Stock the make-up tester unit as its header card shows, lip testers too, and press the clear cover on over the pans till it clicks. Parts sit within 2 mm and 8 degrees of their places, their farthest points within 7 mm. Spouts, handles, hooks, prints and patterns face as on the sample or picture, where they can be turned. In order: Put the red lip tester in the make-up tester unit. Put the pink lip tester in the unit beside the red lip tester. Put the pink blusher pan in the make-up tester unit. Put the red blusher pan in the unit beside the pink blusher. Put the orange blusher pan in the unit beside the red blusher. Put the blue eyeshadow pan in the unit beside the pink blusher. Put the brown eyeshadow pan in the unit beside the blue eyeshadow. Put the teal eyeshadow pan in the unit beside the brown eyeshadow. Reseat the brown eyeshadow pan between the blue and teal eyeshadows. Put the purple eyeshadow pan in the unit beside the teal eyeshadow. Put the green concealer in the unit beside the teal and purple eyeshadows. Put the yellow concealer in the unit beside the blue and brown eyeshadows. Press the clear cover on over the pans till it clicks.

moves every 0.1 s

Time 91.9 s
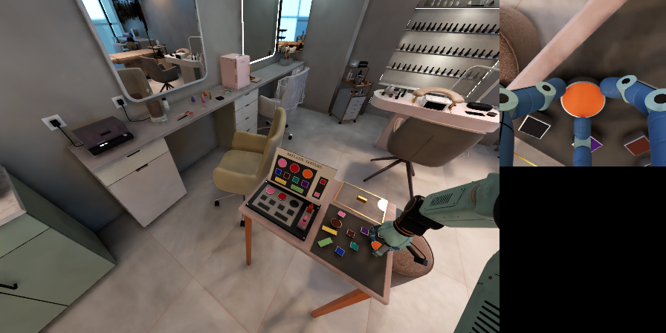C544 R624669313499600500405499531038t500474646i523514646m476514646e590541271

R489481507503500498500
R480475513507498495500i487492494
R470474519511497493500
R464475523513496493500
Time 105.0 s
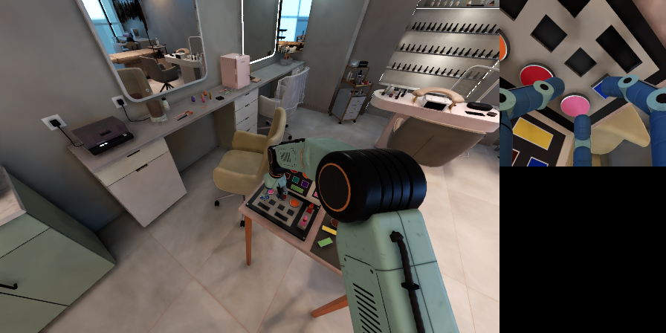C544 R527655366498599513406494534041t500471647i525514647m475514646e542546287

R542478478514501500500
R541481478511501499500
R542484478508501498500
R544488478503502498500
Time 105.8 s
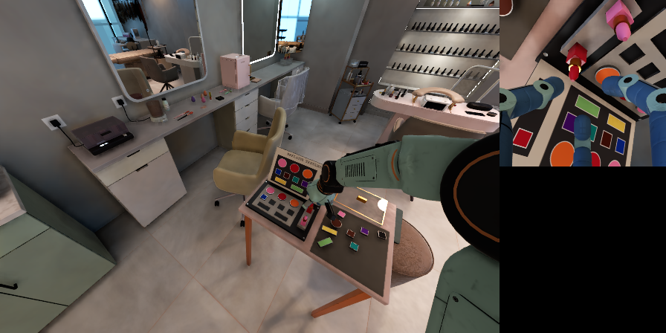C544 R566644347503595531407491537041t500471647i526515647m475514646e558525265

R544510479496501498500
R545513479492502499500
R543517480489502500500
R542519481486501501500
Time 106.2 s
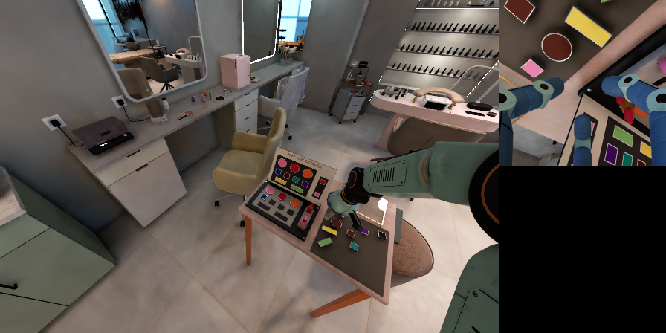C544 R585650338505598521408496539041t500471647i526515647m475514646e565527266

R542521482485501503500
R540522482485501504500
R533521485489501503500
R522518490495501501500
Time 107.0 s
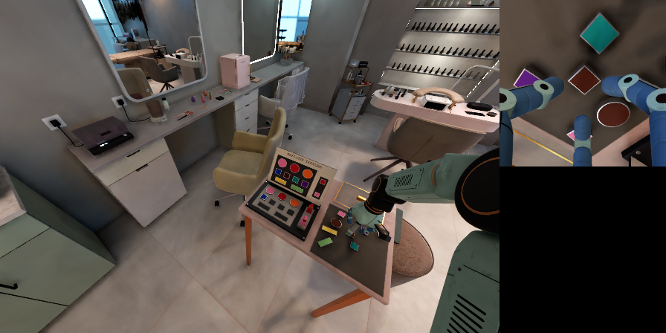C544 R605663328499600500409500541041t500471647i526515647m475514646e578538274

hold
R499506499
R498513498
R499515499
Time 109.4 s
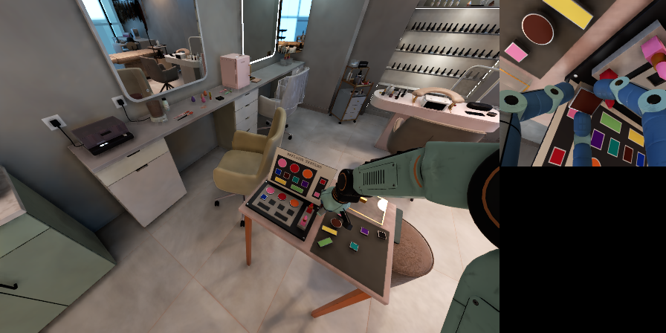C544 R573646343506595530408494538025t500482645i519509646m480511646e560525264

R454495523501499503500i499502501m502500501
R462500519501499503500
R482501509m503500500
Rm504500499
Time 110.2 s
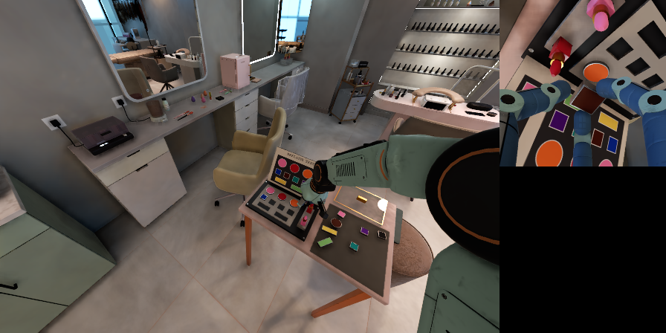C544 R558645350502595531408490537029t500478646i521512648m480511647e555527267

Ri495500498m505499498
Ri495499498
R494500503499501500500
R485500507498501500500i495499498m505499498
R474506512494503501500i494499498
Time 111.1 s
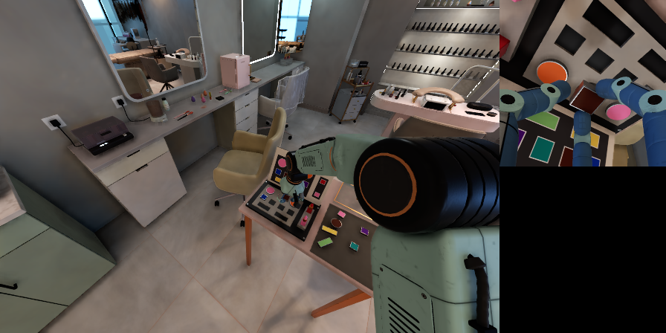C544 R539653359503599514413495549028t500478646i520511647m480511647e547539282

R472521514488506503500m507499498
R479520510491504502500
R485519507496501501500i493498497
R492513504i492498497m507499497
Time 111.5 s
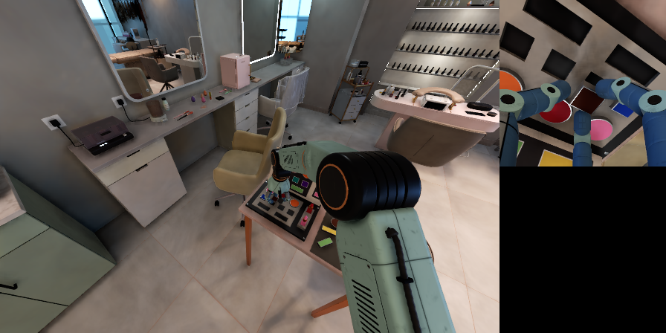C544 R529662363501600501416500554028t500478646i520511647m480511647e542552291

R497505501
Rm508499497
hold
hold
hold
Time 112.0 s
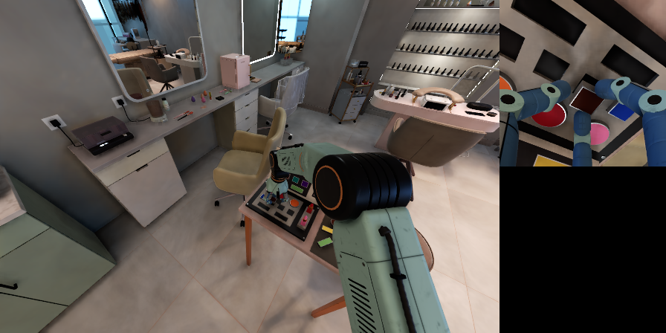C544 R528663364500600501416500554028t500478646i520511647m480511647e542553292

R500500501i491499497m509499497
hold
hold
hold
R499501499501501500500
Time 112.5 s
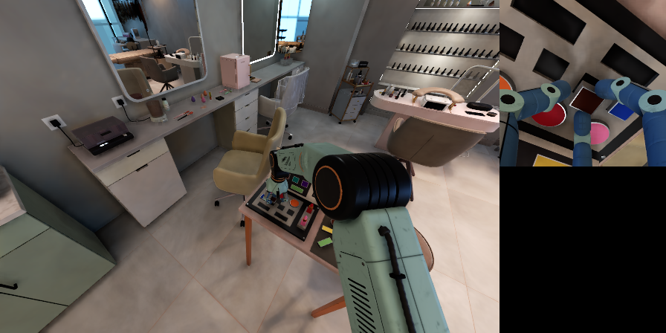C544 R528664364500600501416500554028t500478646i520511647m480511647e542553292

R498503498502502500500m510499497
R497504498
R498504499501501501500i490499497
R499505500
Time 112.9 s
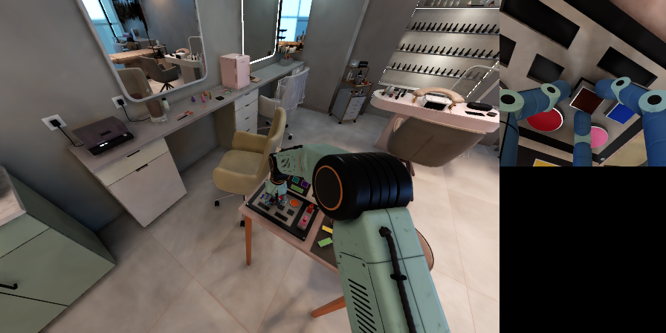C544 R527665363500600504417498556028t500478646i520511647m480511647e541552292

R500505500500500500500
R500505500
Rm511498496
Rm511499497
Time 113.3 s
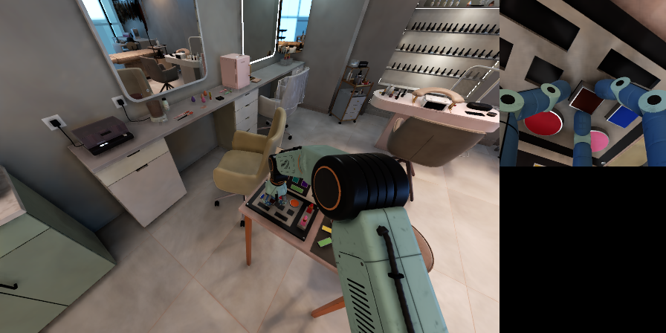C544 R527667364500600503417498556028t500478646i519511647m480511647e541553293

Ri490499497
hold
Ri489499497
Rt500493500i495502498m505502496
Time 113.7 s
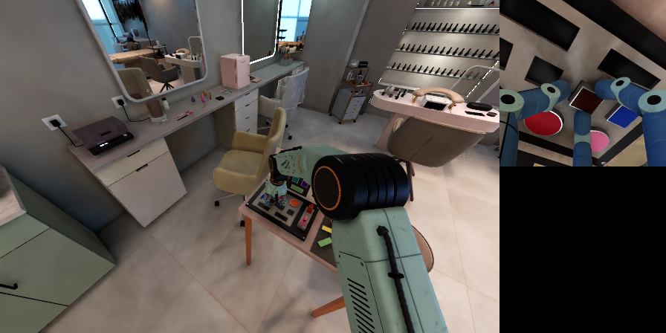C544 R527666364500600503417498556028t500478646i519511647m480511647e541553293

Rt500492500i496503498
Rt500492500i497504498m504503496
R500501500t500494501i498503499m503503498
Rt500499500i499503499
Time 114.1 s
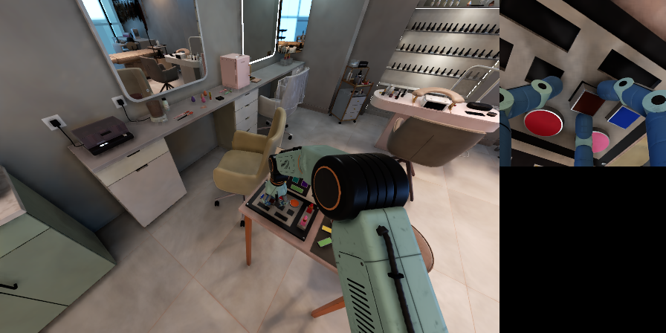C544 R527667363500600503417498556036t500469647i520513646m480514645e541553293

R500500500t500502500m502502499
R501496499i500503500m501501500
R505487497i501502500m500501500
R511478493503499500500t500499500i502502500m499501501
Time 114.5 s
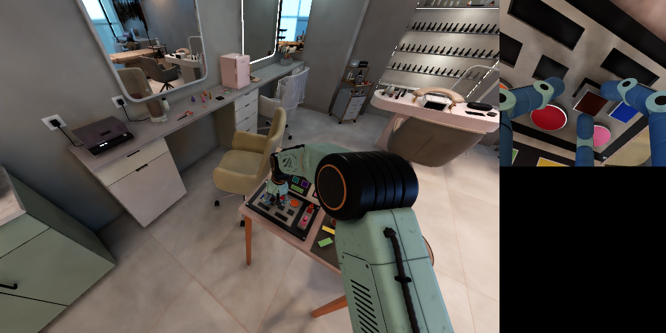C544 R529663362500600504417498556037t500472646i522516646m479515645e542551291

R522473485508498501500t500499500i503501500m498501501
R531471478513497501500i503499500m497500501
R537472475514497499500i503498501m496499501
R539476474513497498500
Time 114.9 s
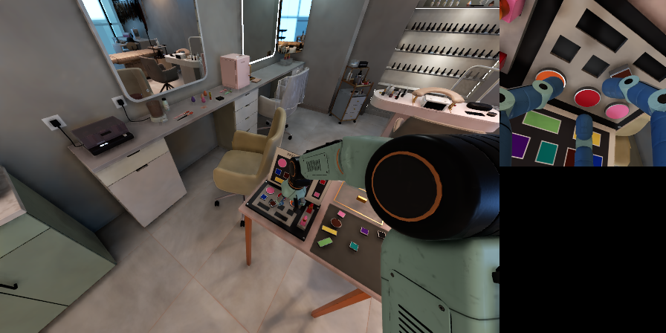C544 R541652355499598521415488551041t500471646i524515646m477515646e549534277

R539480473510497498500
R541483473506497497500
R542488473502497496500
R543494472500497495500
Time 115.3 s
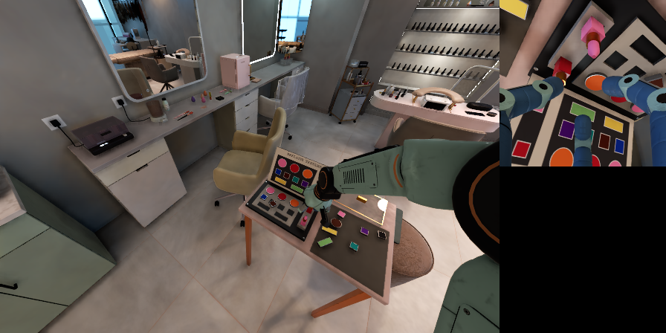C544 R561644342502595531412487545042t500471646i525515647m475515646e556524263

R544500472499498495500
R543505473498498496500
R542510474495497497500
R542515474490497498500
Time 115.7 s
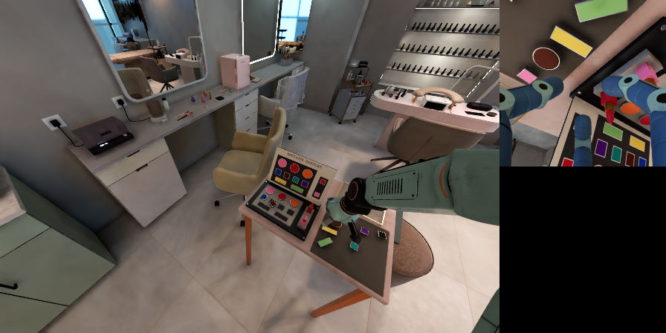C544 R580647330505596526409494541042t500471646i525515647m475515646e562521258

R542520475486497500500
R540522477485497501500
R538523478484497503500
R533522480486498504500
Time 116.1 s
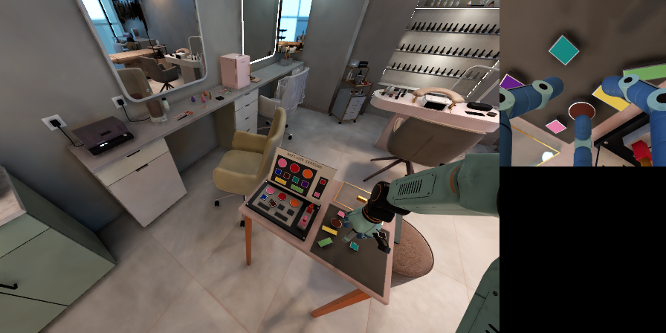C544 R597657319501600505407499538042t500471646i525515647m475515646e571527264

R523520486492499502500
R514517491
R506509495499500499500
hold
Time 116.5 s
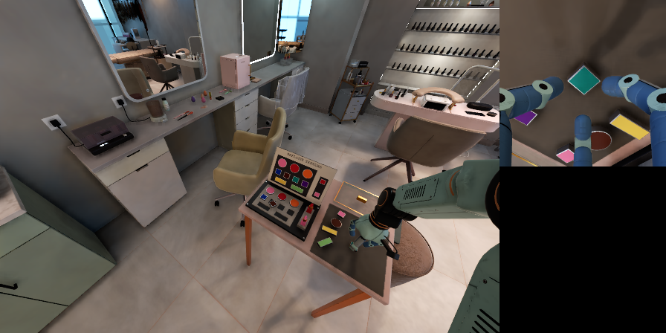C544 R602663315500600500407500537042t500471646i525515647m475515646e577532268

hold
R499506500
R499512499
R499515499
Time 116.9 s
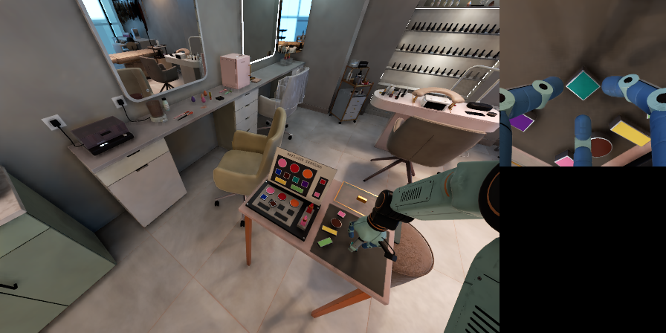C544 R602666315500600500407500537042t500471646i525515647m475515646e577533269

R499513500t500504500i496498500m504498500
R500510500
R500506500t500504500i496498500m504498500
Rt500504500i496498500m504498500
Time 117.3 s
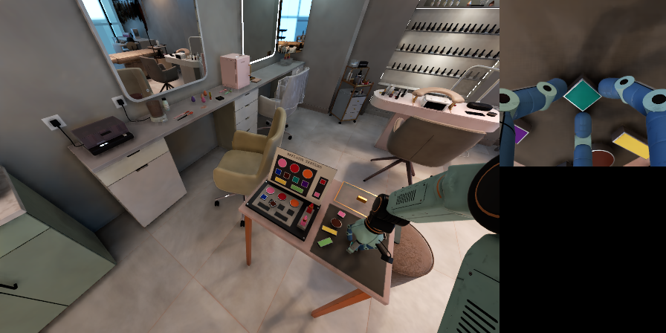C544 R602670315500600500407500537034t500475646i522513647m479513646e578536272

Rt500502499i498499499m502499499
Rt500506498i492496497m507496497
Rt500509496i488493494m512493494
Rt500510496i487492494m513492494
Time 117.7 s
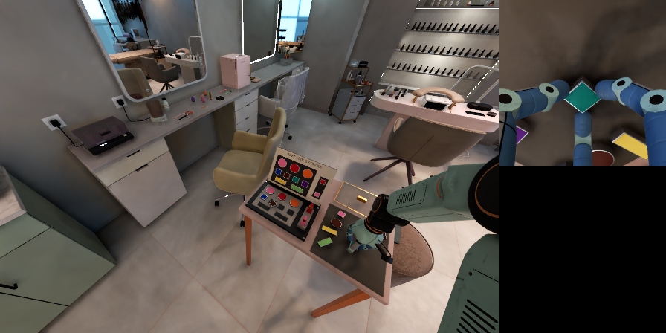C544 R602670315500600500407500537028t500477646i519511646m481511645e578536272

hold
R499499501
R496491503501499500500i489494495
R491482505504499499500
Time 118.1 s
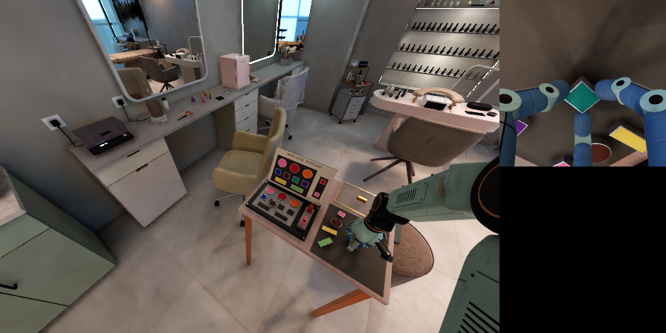C544 R600667316500600501407500537028t500477645i519511645m481511645e577535271

R482476510509500497500
R473474516513500495500
R466474521515500495500
R463475523514499497500
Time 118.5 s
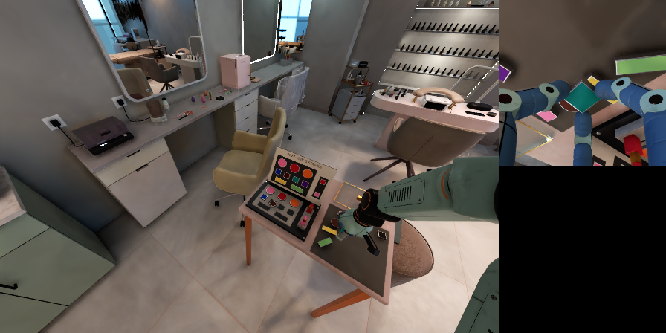C544 R588656324507598520407499537028t500477645i519511645m481511645e568526263

R463477524511499499500
R462480525508499501500
R461482526504499502500
R460483527502499502500
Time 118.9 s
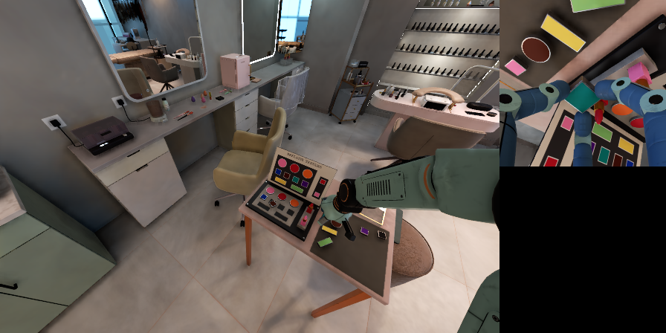C544 R572647335506595530406495535028t500477645i519511645m481511645e560522260

R458486528501499503500
R458491527500499503500
R459499528496499503500
R459506529492500503500
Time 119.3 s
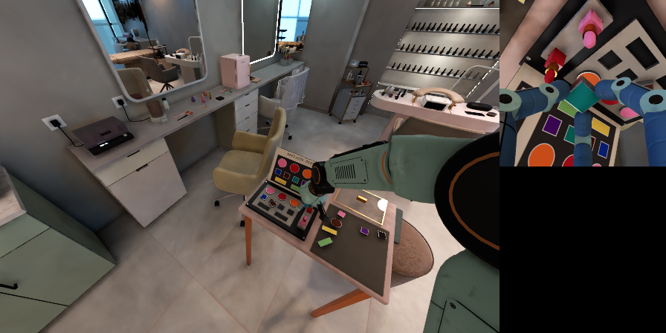C544 R553644347502596526406493534028t500477645i519511645m481511645e554525265

R462517527488500502500
R466526524485499502500
R472531520485499501500
R477533517486499500500
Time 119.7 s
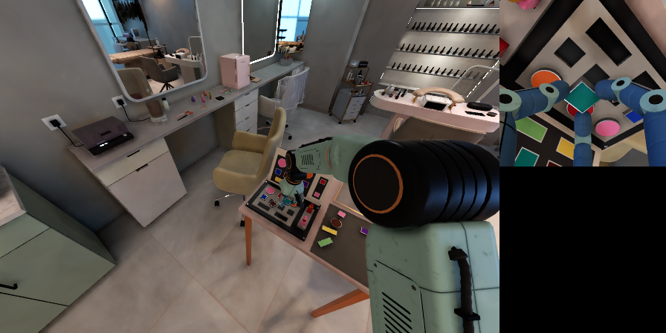C544 R539656356501600504406500535028t500477645i519511645m481511645e548539282

R485530511491500500500
R493523505
R498512501i488495495m511492495
hold
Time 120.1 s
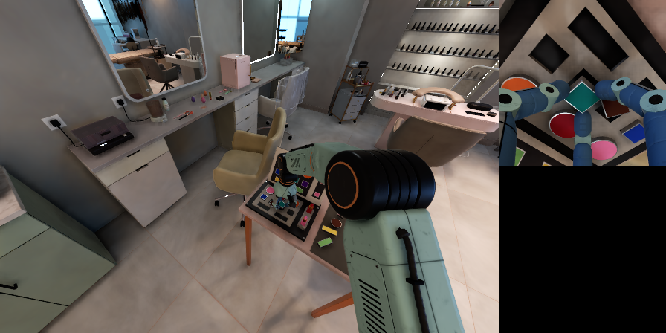C544 R536664359501600499406501535028t500477645i519511645m481511646e545550290

hold
hold
R500502500500499500500
R500503498
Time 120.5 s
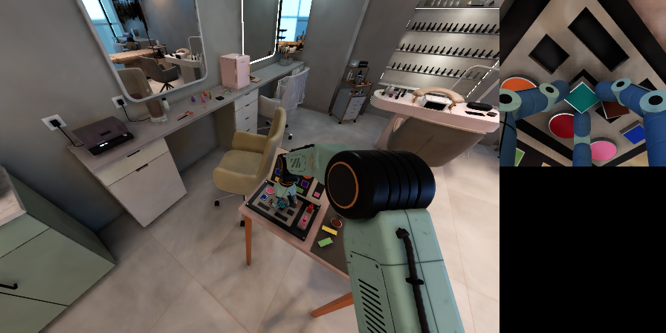C544 R536664358501600499406501534028t500477645i518511645m480511646e545550290

R499504498501499500500
R499504499i490494495m513493494
R500504500
R500504500
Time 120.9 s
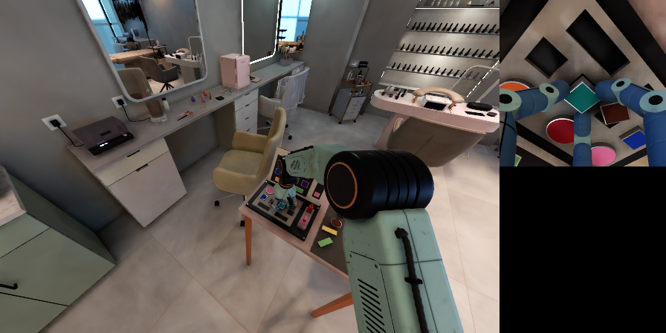C544 R536666358501600500406501533028t500477645i519511645m480511646e545550291

R500503500
R500502500
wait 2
Rt500505498i495497498m506497497
Rt500499500i499500500m500499500
Rt500498500i502501500m498501500
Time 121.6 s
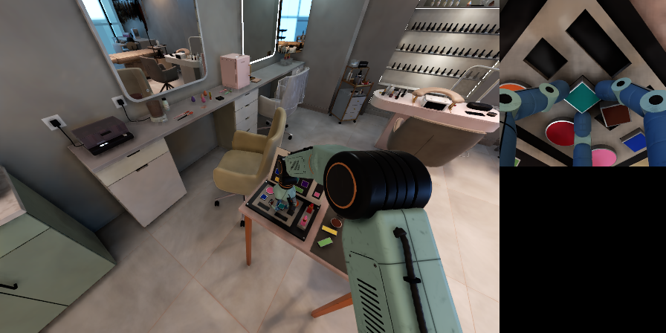C544 R536667358501600500406501533029t500477646i519511646m480511646e545550291

Rt500498500
hold
hold
hold
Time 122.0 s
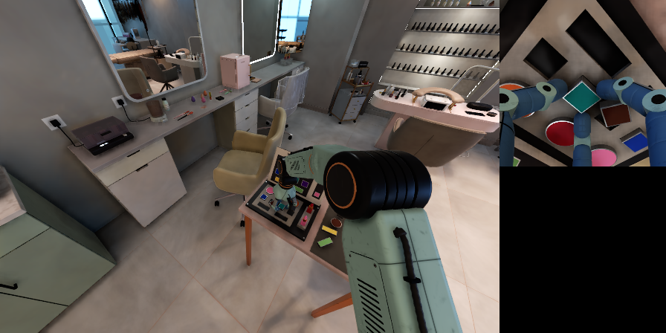C544 R536667358501600500406501533032t500475646i520512645m479512646e545550291

R500499500i501501500
R499494500m499501500
R498485501i502501500
R497483501501507500500t500499501i502501501m498501501
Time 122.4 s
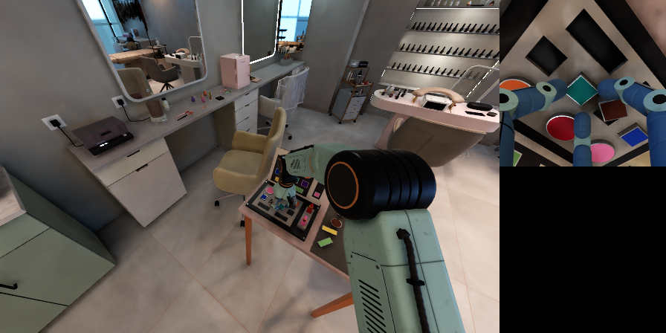C544 R535664358501600500406501533034t500475646i521513645m478512646e545549290

R497488501502517501500t500498501i502501501m498501501
R497492501503523501500
R497494501502526502500
R496494501502527502500t500497500i502501500m498502500
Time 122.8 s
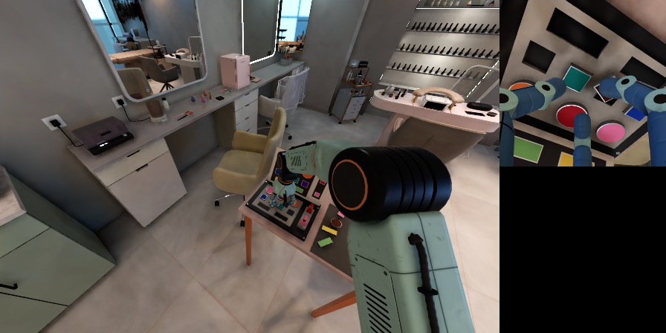C544 R534659359500600503421498561037t500473647i523513646m476513646e545546288

R496495502501527501500
R495496502499527501500t500498500i502501500
R494497502498526501500
R493497502498526501500
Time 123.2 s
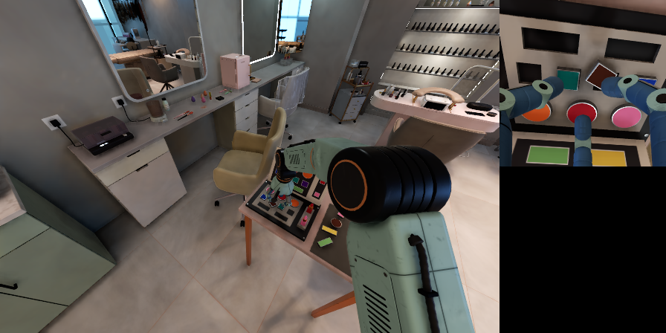C544 R532658359500600503451498587042t500471647i525515646m475515646e544546287

R493497503497526501500
R492501503497519500500
R489506504499509500500
R490507504
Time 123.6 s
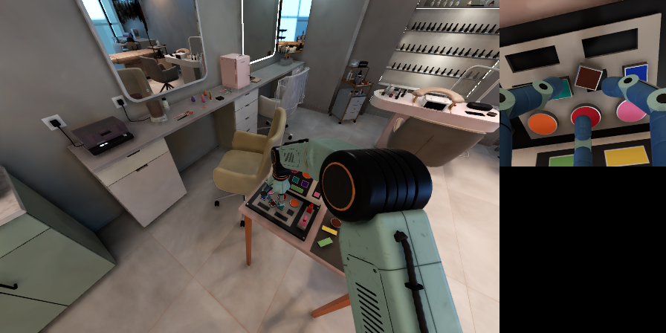C544 R528658361500600500477500597042t500471647i525515646m475515646e542549289

R495504502
hold
R500500500
hold
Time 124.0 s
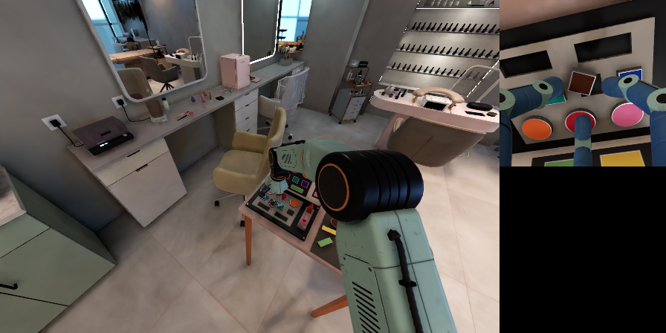C544 R527659361500600500477500597042t500471647i525515646m475515646e541549290

R499503500
R499510500499500500500
R499514500
R499514500
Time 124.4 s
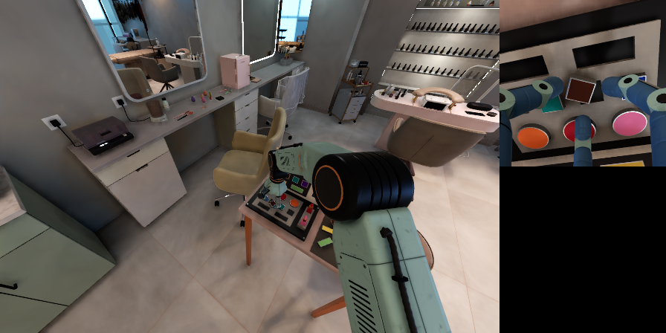C544 R526663361500600499477501597042t500471647i525515646m475515646e541552291

R500512499t500505500i496498500m504497500
R500508499
R500504500t500505500i496498500
Rt500504500i496498500m504498500
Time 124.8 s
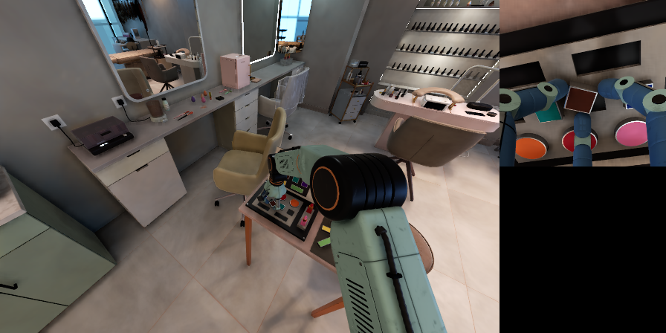C544 R526666361500600499477501597033t500476647i521513646m478512646e541553293

Rt500502499i498498499m503499499
Rt500506498i493495497m508496497
Rt500510496i488493494m512493494
Rt500510496i487493494m513492494
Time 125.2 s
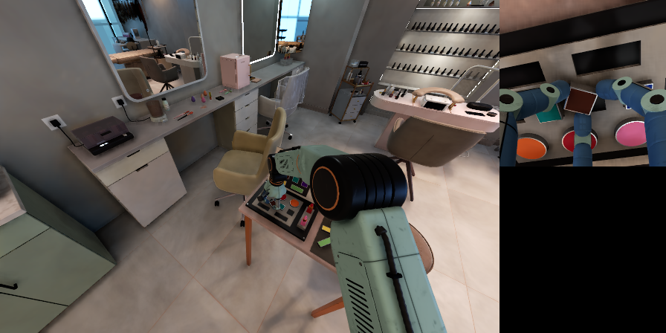C544 R526666361500600499477501597028t500478646i520511646m481511646e541553293

hold
R500497501500499500500m512494495
R500491501501496500500
R500489502501492500500
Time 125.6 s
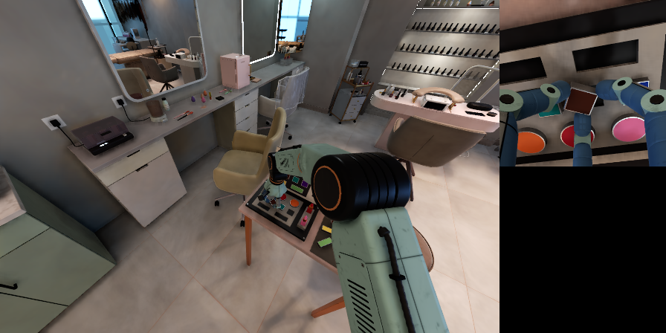C544 R526664361500600500473500596028t500478646i520512646m481511646e541552292

R500491502502487500500
R500496503502483500500
R500497503501482500500
R500497503499482499500
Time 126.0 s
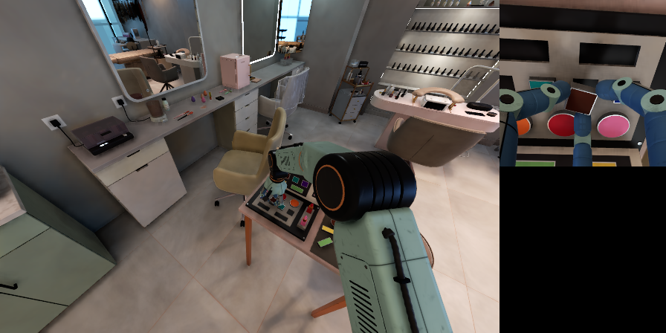C544 R526662363500600501450499586028t500478646i520512646m481511646e541551291

R500498504498482499500
R500502505498485500500
R500508504498491500500
R500509502499496499500
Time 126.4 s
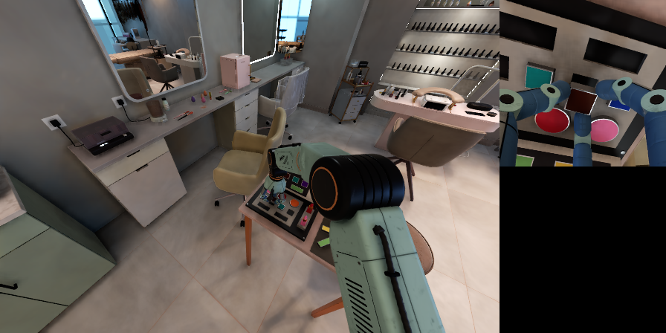C544 R526663364500600498434501575028t500478646i520512646m481511646e541554293

R499505501
R500501500500500500500
R500500500
hold
R500501500
